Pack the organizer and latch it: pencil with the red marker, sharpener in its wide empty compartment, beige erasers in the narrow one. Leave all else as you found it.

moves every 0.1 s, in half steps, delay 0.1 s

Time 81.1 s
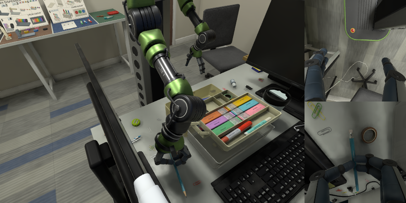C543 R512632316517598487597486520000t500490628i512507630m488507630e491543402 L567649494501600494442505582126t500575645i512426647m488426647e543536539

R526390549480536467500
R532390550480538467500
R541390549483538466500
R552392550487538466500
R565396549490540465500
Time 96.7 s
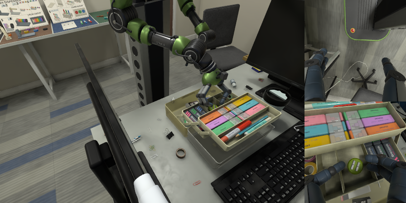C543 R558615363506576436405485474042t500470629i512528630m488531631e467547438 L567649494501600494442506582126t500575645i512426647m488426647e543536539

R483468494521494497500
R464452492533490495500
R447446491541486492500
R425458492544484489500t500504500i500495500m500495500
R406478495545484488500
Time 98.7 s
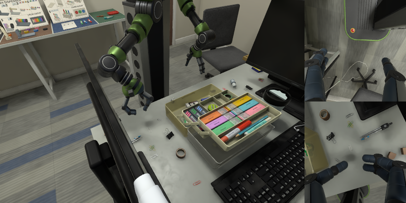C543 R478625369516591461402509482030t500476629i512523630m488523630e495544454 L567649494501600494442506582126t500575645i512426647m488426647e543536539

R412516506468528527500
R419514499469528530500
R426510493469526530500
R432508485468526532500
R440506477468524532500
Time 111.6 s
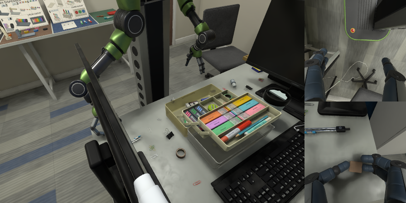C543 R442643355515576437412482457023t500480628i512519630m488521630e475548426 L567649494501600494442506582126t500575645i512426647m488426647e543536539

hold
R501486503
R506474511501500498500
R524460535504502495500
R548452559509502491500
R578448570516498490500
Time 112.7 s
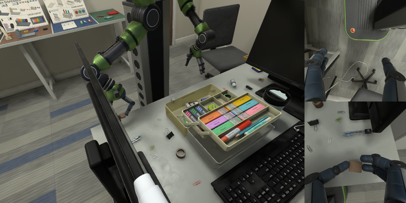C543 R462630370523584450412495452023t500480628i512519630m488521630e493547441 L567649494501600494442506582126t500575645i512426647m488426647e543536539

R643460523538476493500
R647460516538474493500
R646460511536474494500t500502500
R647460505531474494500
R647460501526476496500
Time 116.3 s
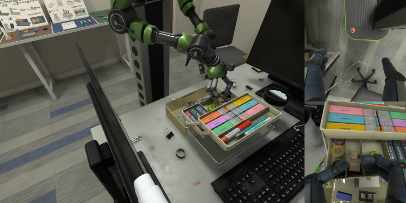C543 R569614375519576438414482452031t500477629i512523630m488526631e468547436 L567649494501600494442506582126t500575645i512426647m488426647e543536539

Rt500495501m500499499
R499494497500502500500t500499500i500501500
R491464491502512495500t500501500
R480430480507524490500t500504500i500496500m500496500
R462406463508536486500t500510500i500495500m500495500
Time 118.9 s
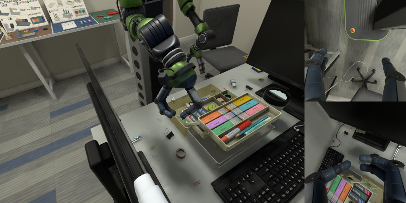C543 R513584323493587451414520548017t500482629i512517631m488517631e477548441 L567649494501600494442506582126t500575645i512426647m488426647e543536539

B497524517
R504496506 B495536526
B493547534
B492556540
B491562544
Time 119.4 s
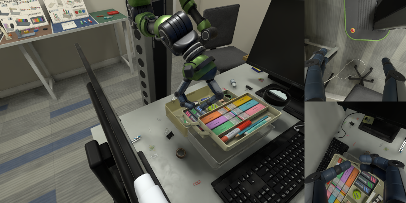C543 R533584333497587451411520542017t500482629i512517631m488517631e489548449 L575649507502600495437505577126t500575645i512426647m488426647e547536551

B490564546
B490564547
B490562545
B491557542
B492549536
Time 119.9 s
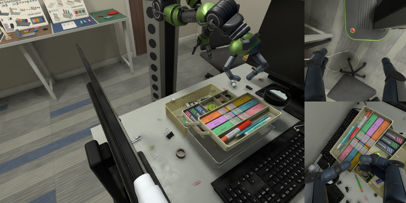C543 R578584365505587451406520526017t500482629i512517631m488517631e516548471 L591649543502600495425505566126t500575645i512426647m488426647e557536582

B494540529
R495502496501500498500 B496529520
B498516512
hold
hold
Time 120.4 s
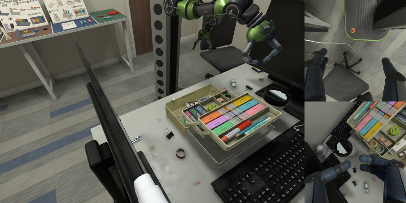C543 R601583387509587451404520518017t500482629i512517631m488517631e530548486 L598649565503600494419506559126t500575645i512426647m488426647e560536600

hold
hold
hold
R502496505
hold
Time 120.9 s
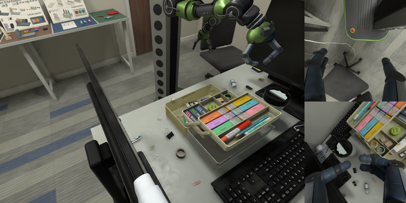C543 R601584385510587452404520517017t500482629i512517631m488517631e529548486 L597649564503600495419505559126t500575645i512426647m488426647e560536600

hold
hold
R480506467494510493500
R462510434491522487500
R441512403489534482500
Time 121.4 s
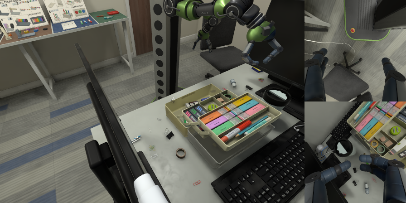C543 R601584385510587451404521518017t500482629i512517631m488517631e529548486 L597649565503600495419506559126t500575645i512426647m488426647e560536600

R430512383492540479500
R423508370501542478500
R421506365507542479500
R421504365517542481500
R423504369524540485500
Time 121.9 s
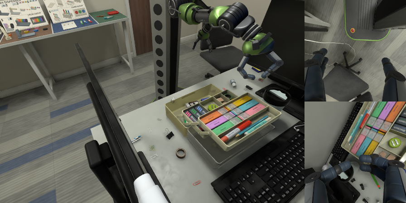C543 R590586366509584447413533538017t500482629i512517631m488517631e535548479 L597649565503600495419506559126t500575645i512426647m488426647e560536600

R427506375532540488500
R433510382536536492500
R439516393540534494500
R444520400543532497500
R448528411544530500500
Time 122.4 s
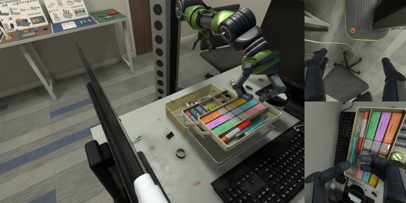C543 R575588338504593464432529567017t500482629i512517631m488517631e541546454 L597649565503600495419506559126t500575645i512426647m488426647e560536600

R453534419545528503500
R460542429544528505500
R466548440543526506500
R476554456537522506500
R484556473529516504500
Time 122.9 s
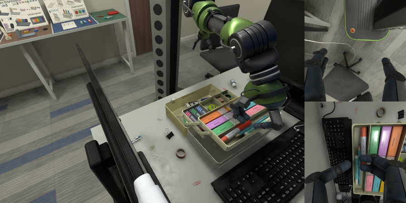C543 R566597322498600494447504585017t500482629i512517631m488517631e544533425 L597649565503600495419505559126t500575645i512426647m488426647e560536600

R490556489518510504500
R494550499
R498536504
hold
hold
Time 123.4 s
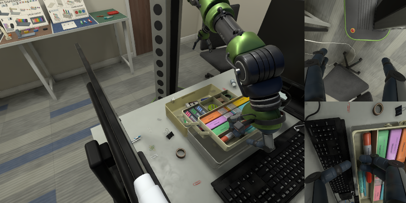C543 R564607319496600508453491588017t500482629i512517631m488517631e546521410 L597649565503600495419505559126t500575645i512426647m488426647e560536600

hold
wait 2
R498498504
Rt500504500i500495500m500496500
Rt500505500m500495500
Rt500505500i500495500m500495500
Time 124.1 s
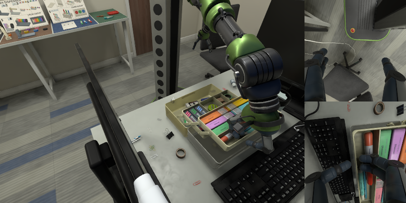C543 R564608319496600508453491588017t500482629i512517631m488516631e546520410 L597649565503600495419505559126t500575645i512426647m488426647e560536600

R499498502t500505500i500494500m500495500
Rt500505500i500495500m500495500
Rt500505500i500494500m500495500
Rt500505500i500500499m500495499
Rt500501499i500498498m500499499
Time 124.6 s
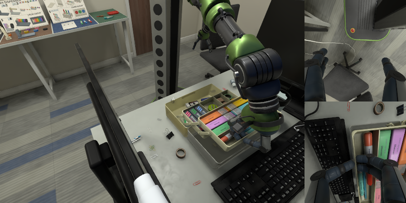C543 R564609319496600508453491588001t500491629i512509632m488509631e546520410 L597649565503600495419505559126t500575645i512426647m488426647e560536600

Rt500503497i500496497m500497497
Rt500505496i500494497m500495497
Rt500505496i500494497m500495497
Rt500505497i500494497m500495497
Rm500495497
hold
R500492504
R493484515
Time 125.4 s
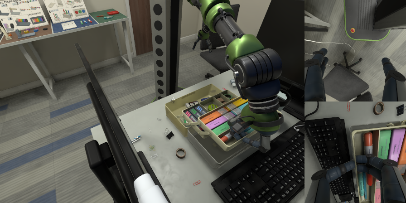C543 R564609319496600508453491588000t500492628i512508631m488508630e546520410 L597649565503600495419505559126t500575645i512426647m488426647e560536600

R486474531
R475464550
R468458567
R463460576
R461470581
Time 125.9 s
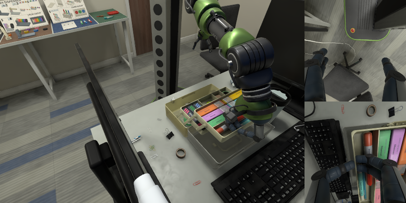C543 R560604326496600508453491588000t500492629i512507631m488508630e544529420 L597649565503600495419505559126t500575645i512426647m488426647e560536600

R459482580
R459492580
R459504580
R460514578
R461526577
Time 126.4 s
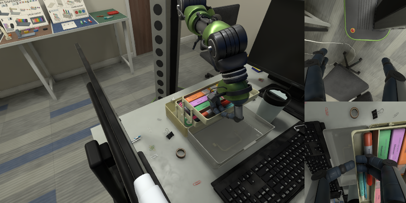C543 R552602341496600508453491588000t500492629i512507631m488508630e539540437 L597649565503600495419505559126t500575645i512426647m488426647e560536600

R464536574
R468544567
R471550559
R477546547
R484540535t500504497i500496498m500496498
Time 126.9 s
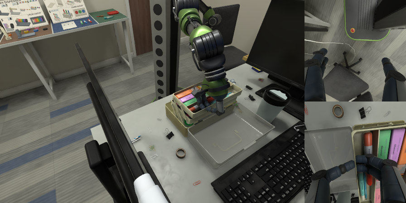C543 R545610354496600508453491588000t500492629i512507631m488508630e537545450 L597649565503600495419506559126t500575645i512426647m488426647e560536600

R491524520t500501499i500499499m500499499
Rt500499500i500501500m500501500
Rt500498500i500502500m500502500
Rt500497500i500503500m500503500
Rt500495500i500504499m500504499
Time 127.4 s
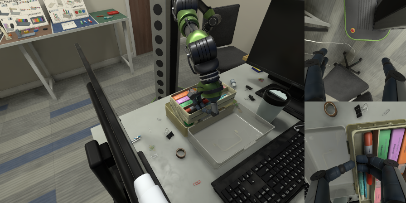C543 R543614357496600508453491588002t500490629i512510631m488510631e536546454 L597649565503600495419506559126t500575645i512426647m488426647e560536600

Rt500493500i500507499m500507499
Rm500505500
Ri500504500
Rt500498501
hold
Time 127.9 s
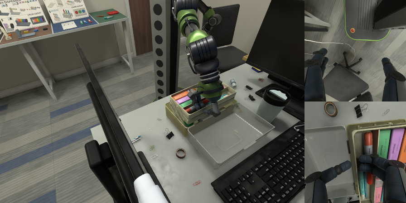C543 R543614357496600508453491588016t500483629i512516630m488516630e536546454 L597649565503600495419505559126t500575645i512426647m488426647e560536600

hold
hold
hold
R500498504
hold
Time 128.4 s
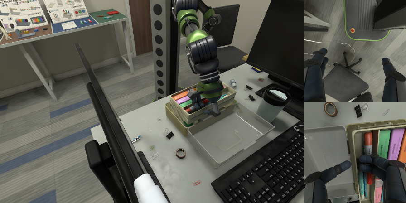C543 R543614357496600508453491588017t500482630i512517630m488516630e536546454 L597649565503600495419506559126t500575645i512426647m488426647e560536600

hold
hold
hold
hold
hold
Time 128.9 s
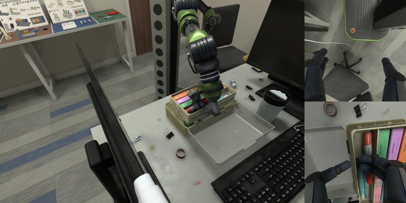C543 R543614358496600508453491588017t500482630i512517630m488516630e536546455 L597649565503600495419506559126t500575645i512426647m488426647e560536600

hold
R510476492496492505500
R521458479490484507500
R542448455483476512500
R560458435480470515500t500496500i500504500m500505500
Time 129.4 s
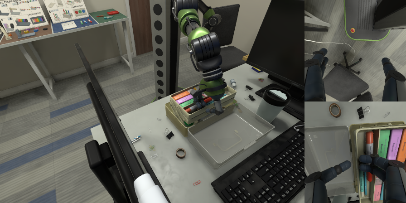C543 R544612357494600506451492587017t500482630i512517630m488516630e537546454 L597649565503600495419506559126t500575645i512426647m488426647e560536600

R577478418477468518500t500487500i500512500m500513500
R584502413474466519500t500485500i500515500m500515500
R584524411474464519500
R581540414474464519500
R577556418474464519500
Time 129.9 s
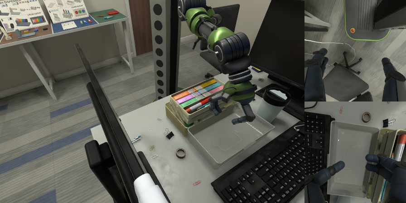C543 R560609339482597486432498573046t500468630i512531631m488530631e541543445 L597649565503600495419505559126t500575645i512426647m488426647e560536600

R571568425474466519500
R558576441476470515500
R541578457480476511500
R523576478486484507500
R508570493
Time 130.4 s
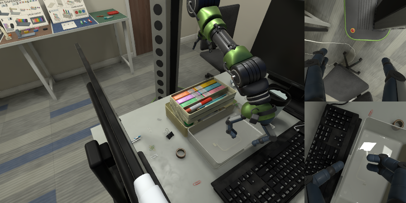C543 R571621326477592469419499559048t500467630i512532630m488532631e549536431 L597649565503600495419505559126t500575645i512426647m488426647e560536600

R496552509
R490532517
R490516517500500500500
hold
hold
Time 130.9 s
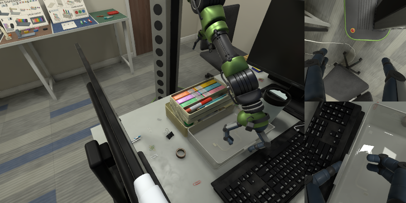C543 R572632327476591465417500556048t500467630i512532630m488532631e551531424 L597649565503600495419505559126t500575645i512426647m488426647e560536600

R498498504
hold
hold
hold
hold
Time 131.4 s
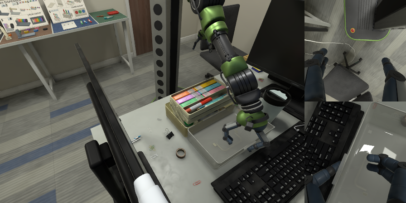C543 R571632327476591465417500556048t500467630i512532630m488532631e551531424 L597649565503600495419505559126t500575645i512426647m488426647e560536600

hold
R499474502497496501500
R497450501495492502500t500501499
R493418506489488504500
R488394512487484505500
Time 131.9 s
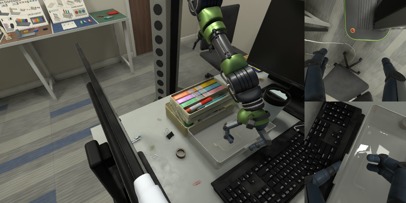C543 R571628327477590463416500554048t500467630i512532630m488532631e550533427 L597649565503600495419505559126t500575645i512426647m488426647e560536600

R482380525483482508500
R477376536483480508500
R470380548483480508500
R465386559483480508500
R457396571482478510500
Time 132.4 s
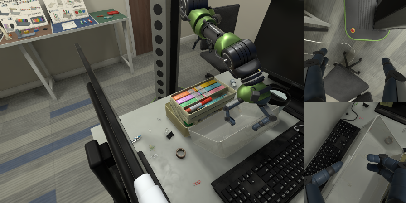C543 R568606331478584451409501542049t500466629i512532630m488532631e544543447 L597649565503600495419505559126t500575645i512426647m488426647e560536600

R452406581482478510500t500502500
R448418591482478510500
R444432600483480508500t500503500
R441450607481480507500
R436466612482480505500
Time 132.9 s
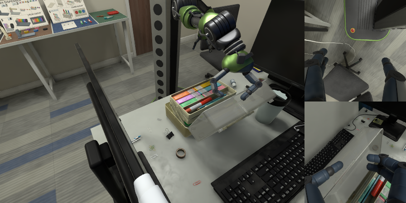C543 R559589345482577439405501530050t500465630i512532630m488532631e537548469 L597649565503600495419505559126t500575645i512426647m488426647e560536600

R435484615482480505500t500504499
R434502617482480505500t500504500
R435520615481480507500
R436536612481482507500
R439554606481482507500t500500501
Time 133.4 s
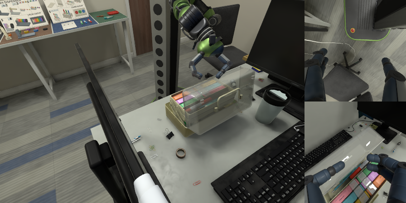C543 R546584370490567427401502515045t500469629i512532630m488532631e536546496 L597649565503600495419506559126t500575645i512426647m488426647e560536600

R441566601482482505500
R447580592483484503500t500498501
R451590583485488504500t500497501
R458600573488492503500
R464608565490494502500t500497501
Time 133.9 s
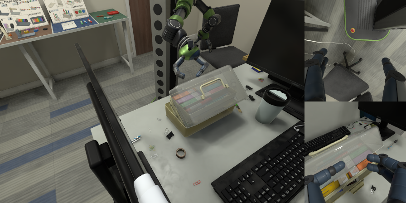C543 R535597389498558419400500503046t500469629i512532630m488532631e549541511 L597649565503600495419506559126t500575645i512426647m488426647e560536600

R472610553493496501500t500497501
R477608540494498499500t500496501
R487590525496498500500
R492570514t500496501
R495544506t500496501
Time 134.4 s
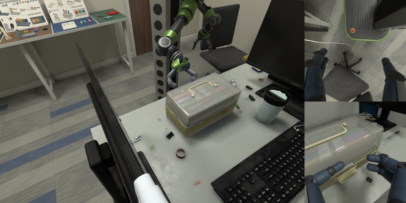C543 R530616398500553415400500500047t500468629i512532630m488532631e557542504 L597649565503600495419506559126t500575645i512426647m488426647e560536600

Rt500496501
hold
hold
Rt500498501
hold
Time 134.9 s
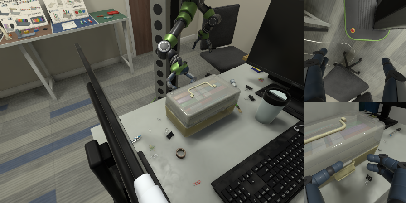C543 R529620398500553415400500500049t500466630i512532630m488532631e556543502 L597649565503600495419506559126t500575645i512426647m488426647e560536600

Rt500499501
hold
R495502506500498509500
R486506522498494523500
R477518536498492534500t500501500
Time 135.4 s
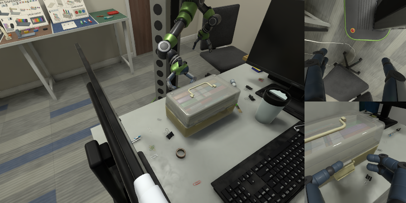C543 R529621399500554416400498499050t500465630i512532630m488532631e556543502 L597649565503600495419506559126t500575645i512426647m488426647e560536600

R475540541499492537500t500502499
R479562532499494530500
R486582520
R497582501
R507568485
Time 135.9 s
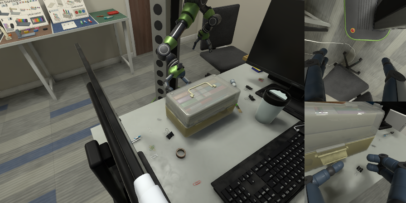C543 R525630405493551414403478495048t500467630i512532630m488532631e559543499 L597649565503600495419506559126t500575645i512426647m488426647e560536600

R515546472
R521522463
R518508466
R514502478
R507500490
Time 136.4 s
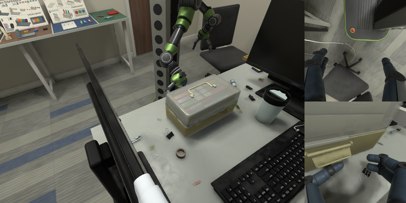C543 R528638399493552415403478495048t500467630i512532630m488532631e551545496 L597649565503600495419506559126t500575645i512426647m488426647e560536600

hold
hold
hold
hold
hold
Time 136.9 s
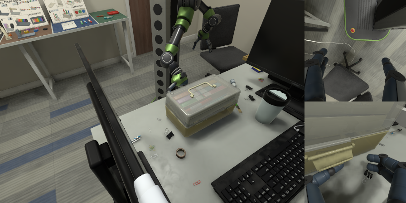C543 R528638399493552415403478495048t500467630i512532630m488532631e550545497 L597649565503600495419506559126t500575645i512426647m488426647e560536600

R499500497
hold
hold
hold
hold
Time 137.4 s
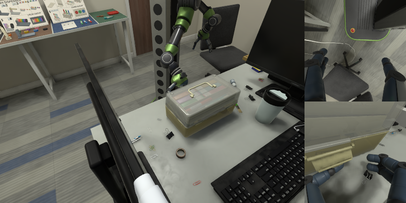C543 R528638398493552415403478495048t500467630i512532630m488532631e549545496 L597649565503600495419506559126t500575645i512426647m488426647e560536600

hold
R498490505
R493478510
R491468516
R491462516
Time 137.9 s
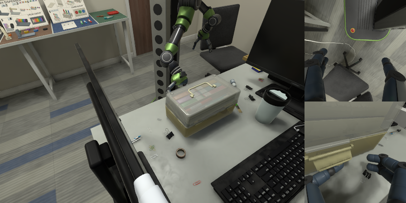C543 R528636399493552415403478495048t500467630i512532630m488532631e550545497 L597649565503600495419506559126t500575645i512426647m488426647e560536600

R492458512
R495456506500500500500
R499458502
R502460496
R504466491
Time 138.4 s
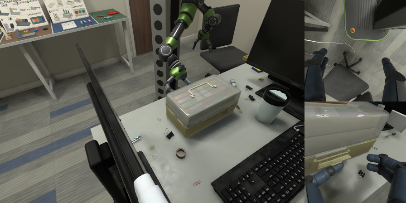C543 R526628401493552415403478494048t500467630i512532630m488532631e555543501 L597649565503600495419506559126t500575645i512426647m488426647e560536600

R507476490
R504486491
R502494495
hold
R501498498
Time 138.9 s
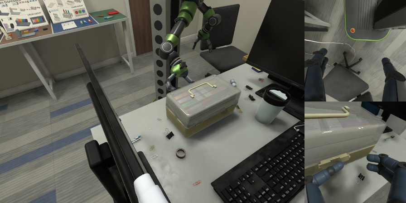C543 R527624400493552415403478494048t500467630i512532630m488532631e556542503 L597649565503600495419506559126t500575645i512426647m488426647e560536600

hold
hold
R500500500
hold
hold
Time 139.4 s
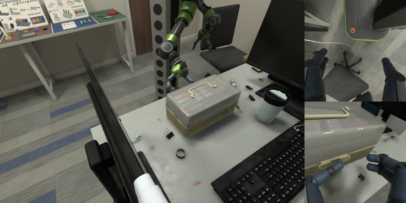C543 R527624399493552415403478494048t500467630i512532630m488532631e556542504 L597649565503600495419506559126t500575645i512426647m488426647e560536600

hold
hold
hold
R492476523511496496500
R487450547521494492500
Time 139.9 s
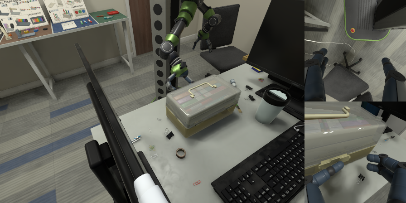C543 R527624400493552415403478494048t500467630i512532630m488532631e556542503 L597649565503600495419506559126t500575645i512426647m488426647e560536600

R493416558533488486500
R509394557537484482500
R525380551538482480500
R539376550536482479500
R543384555531488481500
